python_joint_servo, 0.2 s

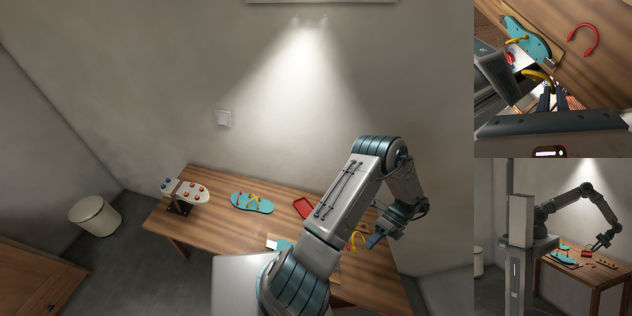R joints 43 57 -36 94 15 79 80, 178 -387 147, -40 56 -72, 10 -76 -64, 11. Torso joints 590. Base. Camera 5 144 826, 72 -5 -70, -7 -100 0
arm.servo_j([0.758, 0.999, -0.628, 1.637, 0.256, 1.387, 1.401])
arm.gripper.move(0.011)
torso.move(0.590)
base.move(0.000, 0.000, 0.000)

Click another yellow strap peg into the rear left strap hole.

arm.servo_j([0.768, 0.889, -0.528, 1.779, 0.202, 1.351, 1.125])
arm.gripper.move(0.000)
